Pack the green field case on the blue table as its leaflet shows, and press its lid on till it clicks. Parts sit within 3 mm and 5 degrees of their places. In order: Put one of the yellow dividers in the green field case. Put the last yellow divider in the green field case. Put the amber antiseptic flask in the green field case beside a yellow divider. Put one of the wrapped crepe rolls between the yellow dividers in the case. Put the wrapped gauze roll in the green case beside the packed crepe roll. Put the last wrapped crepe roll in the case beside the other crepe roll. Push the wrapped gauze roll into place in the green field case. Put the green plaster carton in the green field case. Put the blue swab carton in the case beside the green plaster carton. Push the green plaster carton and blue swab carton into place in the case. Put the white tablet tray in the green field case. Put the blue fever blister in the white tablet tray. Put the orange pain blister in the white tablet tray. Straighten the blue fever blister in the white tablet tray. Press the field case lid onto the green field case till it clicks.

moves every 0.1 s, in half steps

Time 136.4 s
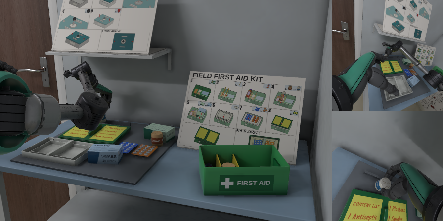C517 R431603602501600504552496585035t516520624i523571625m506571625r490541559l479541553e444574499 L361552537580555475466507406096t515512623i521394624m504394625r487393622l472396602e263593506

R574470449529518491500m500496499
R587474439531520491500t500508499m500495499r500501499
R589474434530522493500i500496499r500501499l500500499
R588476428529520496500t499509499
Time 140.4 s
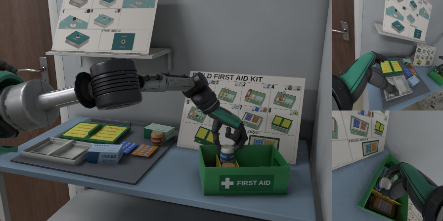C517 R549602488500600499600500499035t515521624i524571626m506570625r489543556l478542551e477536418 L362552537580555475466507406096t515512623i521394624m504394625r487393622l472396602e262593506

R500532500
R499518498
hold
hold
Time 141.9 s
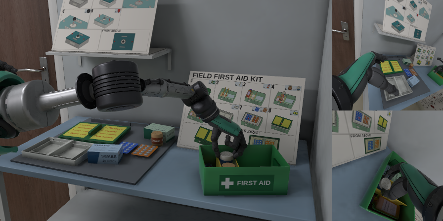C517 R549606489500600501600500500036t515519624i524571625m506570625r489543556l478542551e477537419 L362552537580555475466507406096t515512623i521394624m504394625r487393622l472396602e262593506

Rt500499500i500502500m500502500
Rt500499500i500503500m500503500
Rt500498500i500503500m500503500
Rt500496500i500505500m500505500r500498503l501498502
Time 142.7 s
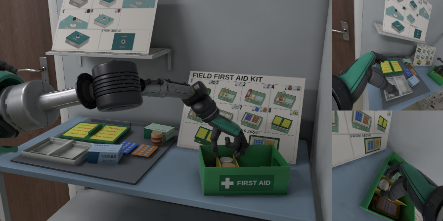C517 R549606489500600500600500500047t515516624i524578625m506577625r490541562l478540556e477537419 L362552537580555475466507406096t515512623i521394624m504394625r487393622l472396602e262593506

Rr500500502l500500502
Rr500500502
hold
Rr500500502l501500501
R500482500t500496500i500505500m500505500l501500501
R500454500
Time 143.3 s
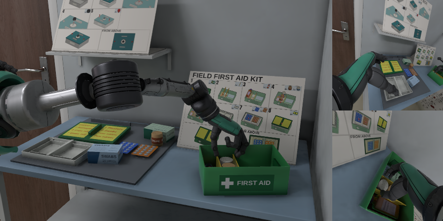C517 R549604489500600500600500500051t515514624i524580625m506580625r490541565l479540558e477536419 L362552537580555475466507406096t515512623i521394624m504394625r487393622l472396602e262593506

R489436514504500500500t500496500r500499501l500499501
R468438536512500501500i500501500
R449460558516500502500
R437486574516500502500
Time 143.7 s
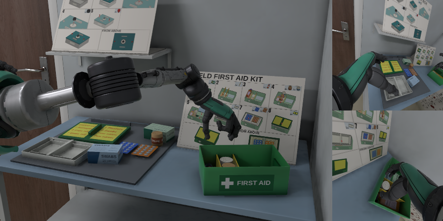C517 R542594497500600508600500500056t515511624i524582625m506582625r490540566l478539559e476535417 L362552537580555475466507406096t515512623i521394624m504394625r487393622l472396602e262593506

R429506582514500502500
R428518583514500502500
R426522579512500501500
R423526578507500501500
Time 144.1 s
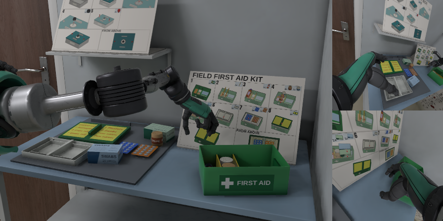C517 R527597514499599517600501500056t515511624i524582625m506582625r490540566l478539559e479540422 L362552537580555475466507406096t515512623i521394624m504394625r487393622l472396602e262593506

R421524577
R420524575498500501500
R420518575494500501500
R417508574488500499500
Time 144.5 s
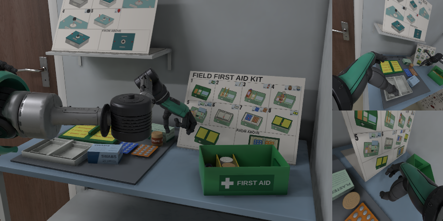C517 R510602530498599515600502500056t515511624i524582625m506582625r490540566l478539559e482558434 L362552537580555475466507406096t515512623i521394624m504394625r487393622l472396602e262593506

R416496573484500498500
R417484570481500497500e471568621
R431488557481500497500
R457508537486500498500
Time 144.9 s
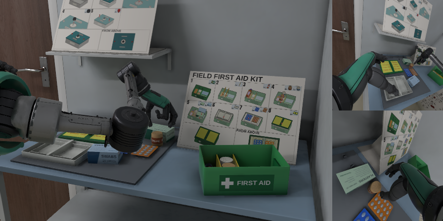C517 R495600542500600502600500499056t515511624i524582625m506582625r490540566l478539559e477574457 L362552537580555475466507406096t515512623i521394624m504394625r487393622l472396602e263594506

R481520515
R495514504
R500502500500498500500
hold
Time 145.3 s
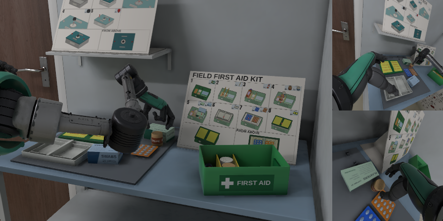C517 R494602543500600500600500500056t515511624i524582625m506582625r490540566l478539559e476575460 L362552537580555475466507406096t515512623i521394624m504394625r487393622l472396602e263594506

hold
R498510505
R495522509498502501500
R495528509
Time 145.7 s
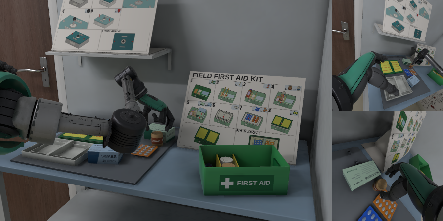C517 R493605545500600500600500500056t515511624i524582625m506582625r490540566l478539559e475576461 L362552537580555475466507406096t515512623i521394624m504394625r487393622l472396602e263594506

R497526503
R500522500
R499518498
hold
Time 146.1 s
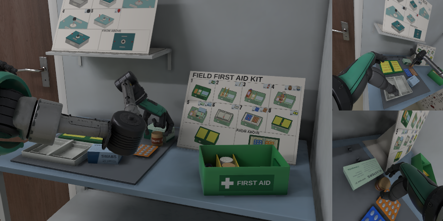C517 R493609545500600499600500499056t515511624i524582625m506582625r490540566l478539559e474578461 L362552537580555475466507406096t515512623i521394624m504394625r487393622l472396602e263594506

hold
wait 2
Rt500503500i500497500m500497500
Rt500506500i500495500m500495500
Ri500495500m500495500
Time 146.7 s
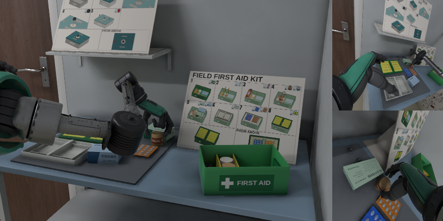C517 R493609545500600499600500499049t515515624i524579625m506579625r490540566l478539559e474578461 L362552537580555475466507406096t515512623i521394624m504394625r487393622l472396602e263594506

Rt500505500i500495500m500495500
Rt500504500i500495500m500495500
Rt500504500i500495500m500495500
Rt500504500i500495500m500495500
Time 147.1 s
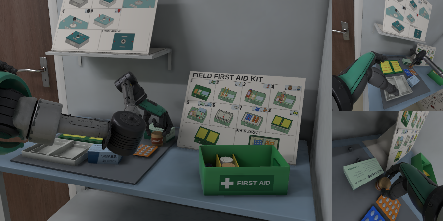C517 R493609545500600499600500499039t515519624i524573626m506573625r490540566l478539559e475578461 L362552537580555475466507406096t515512623i521394624m504394625r487393622l472396602e263594506

Rt500504500i500498500m500495500
Rt500501500m500499500
R500500500t500505499i499497499m500498499r500500499
Rt500506499r500500497l501501497
hold
Rt501507499i500496500m500497499r500500497
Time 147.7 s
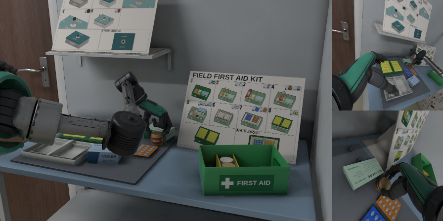C517 R493609545500600499600500499036t515520624i523572625m506571625r490540564l479540557e474578461 L362552537580555475466507406096t515512623i521394624m504394625r487393622l472396602e263594506

Rr500500497l500500498
Rl500500498
R502494499
R504470498r500501498l500501498
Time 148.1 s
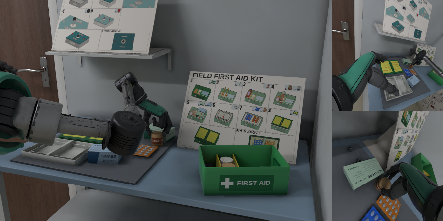C517 R493609545500600499600500499036t515521624i524572626m506571625r490540561l478540555e474578461 L362552537580555475466507406096t515512623i521394624m504394625r487393622l472396602e263594506

R511446491
R530444460500500496500
R550456427499500494500r500501499
R564464408501498493500t500507499m500497499r500501498
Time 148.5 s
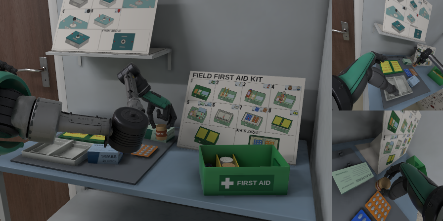C517 R499600537502600499600498499036t515521624i524572626m506571625r490541559l478541553e478573454 L361552537580555475466507406096t515512623i521394624m504394625r487393622l472396602e263594506

R565464405500498496500t500508499i499496499m500496499l500501499
R563462406500500496500r500501498
R559460408t501509499i499495499l500501499
R560460409499500498500l501500499e490374399
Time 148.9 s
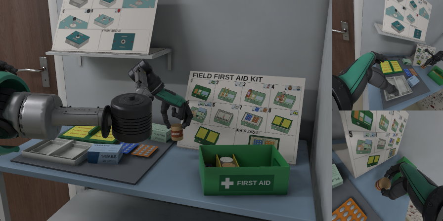C517 R512593518506600500600494500035t515521624i523571625m506571625r490542557l478542552e482555433 L362552537580555475466507406096t515512623i521394624m504394625r487393622l472396602e263594506

R562460409r500501499e476384412
R565462405e468408418
R567466404
R567472404
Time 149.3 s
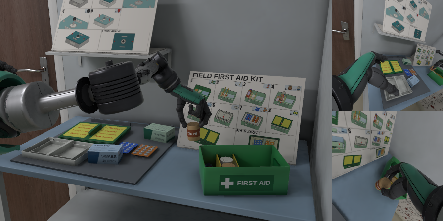C517 R525585499506600500600494500035t515521625i523571625m506571625r490543556l479542551e476535416 L362552537580555475466507406096t515512623i521394624m504394625r487393622l472396602e262593506

R567478404501500502500
R566484402500500504500
R568490402
R565500405500500504500
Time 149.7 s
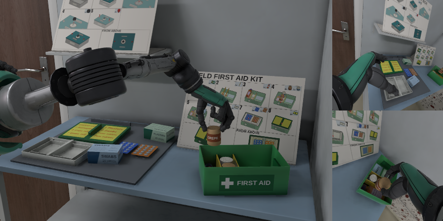C517 R538582480503600500600497500035t515521625i523571625m506571625r490543556l479542551e469529405 L362552537580555475466507406096t515512623i521394624m504394625r487393622l472396602e262593506

R561510411500500504500
R545522434500500504500
R528532459
R512524483
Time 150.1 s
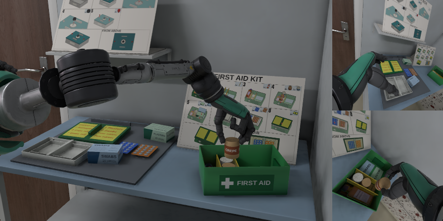C517 R548586466500600501600500500035t515521625i523571625m506571625r490543556l479542551e467529401 L362552537580555475466507406096t515512623i521394624m504394625r487393622l472396602e262593506

hold
hold
hold
hold
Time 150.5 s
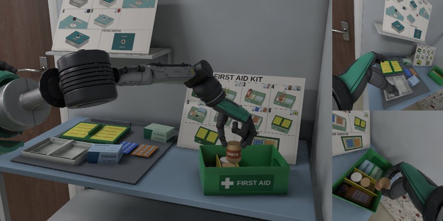C517 R548588465500600500600500500035t515521625i523571625m506571625r490543556l479542551e467529401 L362552537580555475466507406096t515512623i521394624m504394625r487393622l472396602e262593506

R501516502498502501500t500508498i500496499l500500499
R499534503499502503500
R499548503
R499552503
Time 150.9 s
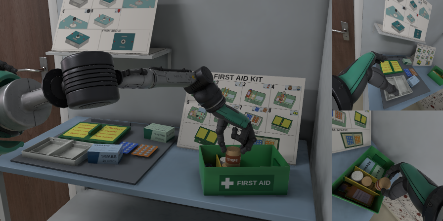C517 R548593465499600500600501499035t515521624i524571625m506571625r490543556l478542551e468530402 L362552537580555475466507406096t515512623i521394624m504394625r487393622l472396602e262593506

R500554500
R500550500
R499540498
R500530500
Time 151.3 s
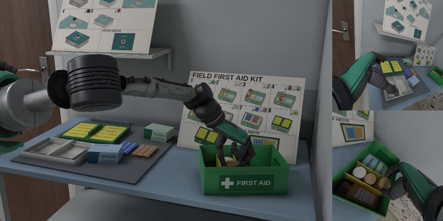C517 R548604466499600500600501499035t515521624i524571625m506571625r490543556l478542551e469532403 L362552537580555475466507406096t515512623i521394624m504394625r487393622l472396602e262593506

R500518500
hold
R499500498
hold
hold
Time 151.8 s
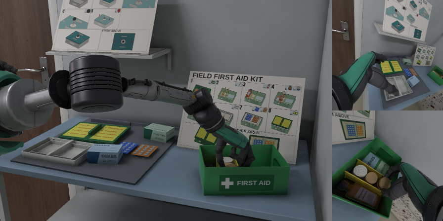C517 R548606466499600500600501499035t515521624i524571625m506571625r490543556l478542551e470532403 L362552537580555475466507406096t515512623i521394624m504394625r487393622l472396602e262593506

hold
R500500500
R501500502
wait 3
Rt500504500i500498500m500498500
Rt501500500i500499500m500499500
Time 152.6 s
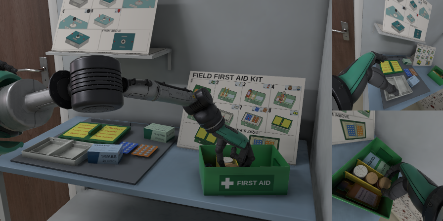C517 R548606466499600500600501499035t515521624i524571625m506571625r490543556l478542551e470532404 L362552537580555475466507406096t515512623i521394624m504394625r487393622l472396602e262593506

Rt500499500i500501500m500501500
Rt500499500i500502500m500502500
Rt500498500i500503500m500503500
Rt500498500i500503500m500503500
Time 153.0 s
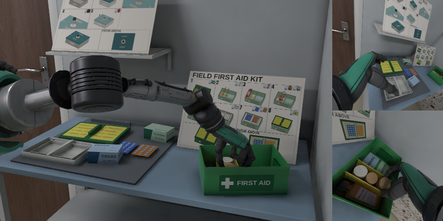C517 R548606466499600500600501499039t515519624i524574626m506573625r490543556l478542551e470532404 L362552537580555475466507406096t515512623i521394624m504394625r487393622l472396602e262593506

Rt500497500i500504500m500504500r500500501l500500501
Rr500498503l500499503
Rr500499503l501497504
Rm500501500r500498506l501498505
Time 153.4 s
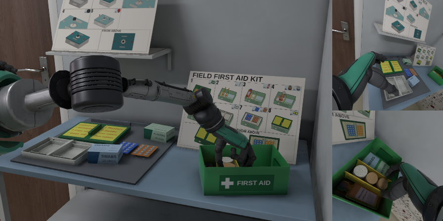C517 R548606466499600500600501499046t515516624i524577626m506577625r490542559l478540553e470532404 L362552537580555475466507406096t515512623i521394624m504394625r487393622l472396602e262593506

Rl500499503
Rr500500504l500500502
Rr500500502l500500502
Rr500500502
Rl501500502
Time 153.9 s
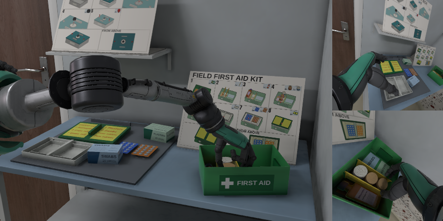C517 R548606466499600500600501499046t515516624i524578626m506577625r490541564l478539558e470532404 L362552537580555475466507406096t515512623i521394624m504394625r487393622l472396602e262593506

R500500509t500506500i500494500m500494500r500499502l501500502
R497500523t500511500i500488500m500489500
R499498536t500512500i500487500m500488500l500500501
R499498542502500499500t500511500i500488500m500488500
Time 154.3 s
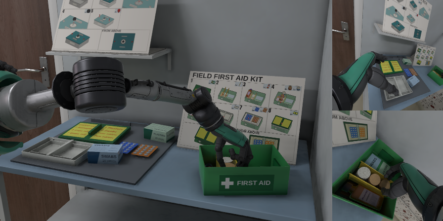C517 R548606470499600500600501499027t515525624i524567626m506568626r490540566l479539560e471533406 L362552537580555475466507406096t515512623i521394624m504394625r487393622l472396602e262593506

R499498542t500506500i500494500m500494500
R498498540i500496500m500496500
R500496539t500499500
R500498539t500504499i499497499m500496499r500501499l500500499
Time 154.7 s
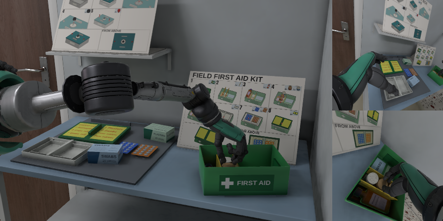C517 R548606478500600501600500499015t515531624i524560626m506561626r490540566l479539560e474536410 L362552537580555475466507406096t515512623i521394624m504394625r487393622l472396602e262593506

R498498540t500502500i499500500m500499500r500501500l501500500
R498498540t500503499i499499499m500499499l501500500
R499498531t500501500i500501500m500501500
Rm500501500
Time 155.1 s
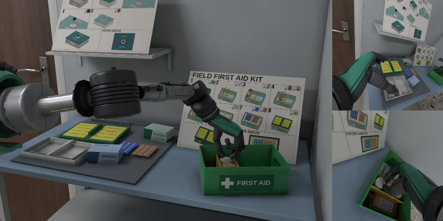C517 R548605486500600501600500499010t515534624i523559625m506559625r490541566l479539559e477540415 L362552537580555475466507406096t515512623i521394624m504394625r487393622l472396602e262593506

hold
hold
R500498500
hold
hold
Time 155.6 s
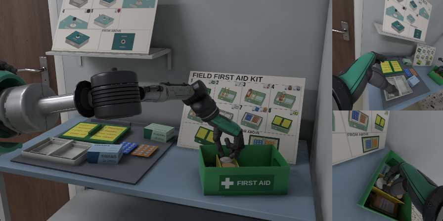C517 R548605486500600501600500499011t515534624i523560625m506560625r490541566l479539559e477540415 L362552537580555475466507406096t515512623i521394624m504394625r487393622l472396602e262593506

R500498500499500498500
R500502500
R500508500
R500514500
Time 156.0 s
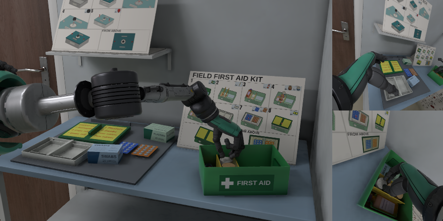C517 R548606486501600500600499499011t515534624i523560625m506560625r490541566l479539559e477540415 L362552537580555475466507406096t515512623i521394624m504394625r487393622l472396602e262593506

R500514500
R500510500
hold
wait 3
Rt500499501
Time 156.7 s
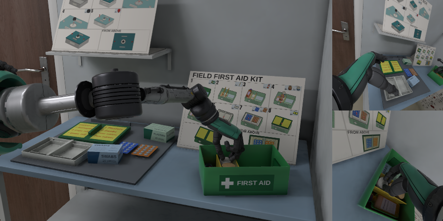C517 R548608486501600500600499499011t515534624i523560625m506560625r490541566l479539559e477541416 L362552537580555475466507406096t515512623i521394624m504394625r487393622l472396602e262593506

hold
hold
R501502502
hold
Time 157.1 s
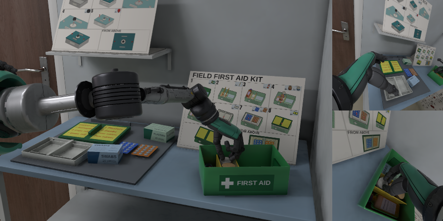C517 R548608487501600500600499499011t515534625i523560625m506560625r490541566l479539559e477541416 L362552537580555475466507406096t515512623i521394624m504394625r487393622l472396602e262593506

R499502503
Rt500498500
hold
hold
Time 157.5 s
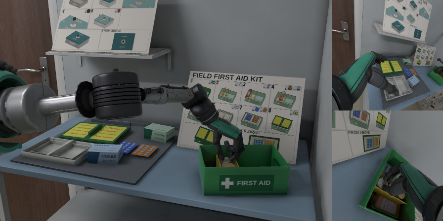C517 R548608487501600500600499499012t515533624i523560625m506560625r490541566l479539559e478541416 L362552537580555475466507406096t515512623i521394624m504394625r487393622l472396602e262593506

R501502502
Rt500499500
hold
R499502503
Rt501499500
hold
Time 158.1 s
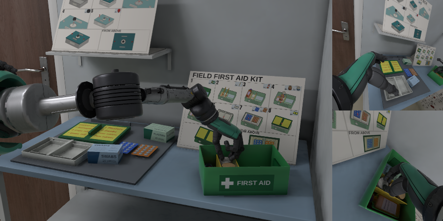C517 R548608487501600500600499499012t514533624i523560625m506560625r490541566l479539559e478541416 L362552537580555475466507406096t515512623i521394624m504394625r487393622l472396602e262593506

R501500502
hold
R501500502
Rt501500501
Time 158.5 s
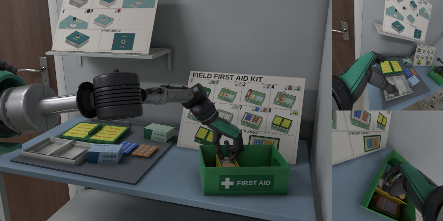C517 R548608488500600500600500499012t515533624i523560625m506560625r490541566l479539559e478541416 L362552537580555475466507406096t515512623i521394624m504394625r487393622l472396602e262593506

R501500502
hold
R501502502
hold
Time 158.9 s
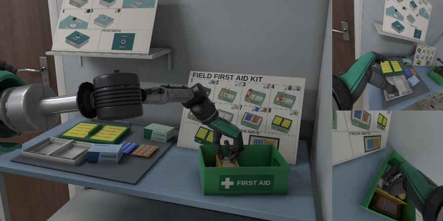C517 R548608488500600500600500499012t515533625i523560625m506560625r490541566l479539559e478541417 L362552537580555475466507406096t515512623i521394624m504394625r487393622l472396602e262593506

R499502503
hold
R501502502t502501499
R501502502
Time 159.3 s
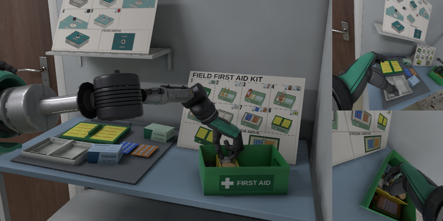C517 R548608488500600500600500499011t515533624i523560625m506560625r490541566l479539559e478542417 L362552537580555475466507406096t515512623i521394624m504394625r487393622l472396602e262593506

hold
R501500502t501500500
hold
R501500502
hold
Rt500499500
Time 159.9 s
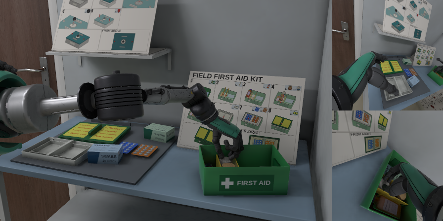C517 R548608489501600500600499499011t516534624i523560625m506560625r490541566l479539559e478542417 L362552537580555475466507406096t515512623i521394624m504394625r487393622l472396602e262593506

R501502502
Rt500499501
hold
R499500503
hold
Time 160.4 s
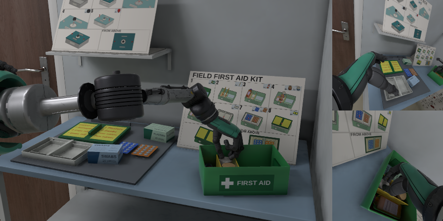C517 R548608489501600500600499499011t515533625i523560625m506560625r490541566l479539559e478542417 L362552537580555475466507406096t515512623i521394624m504394625r487393622l472396602e262593506

hold
R500492500t500499500
R500484500
Rt499500500
